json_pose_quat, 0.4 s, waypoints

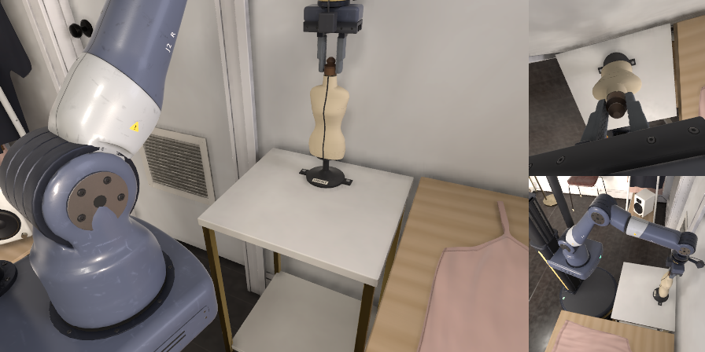R 633 11 289, 0 0 -100, 24 -97 0, 27. Base. Camera -46 -388 507, 63 57 -54, 64 -76 -5
{"arm": {"position": [0.633, 0.011, 0.289], "rotation": [0.001, 0.992, 0.123, 0.002], "gripper": 0.027}, "base": [0.000, 0.000, 0.000]}

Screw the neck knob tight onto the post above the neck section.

{"arm": {"position": [0.633, 0.012, 0.286], "rotation": [0.001, 0.992, 0.123, 0.001], "gripper": 0.042}}
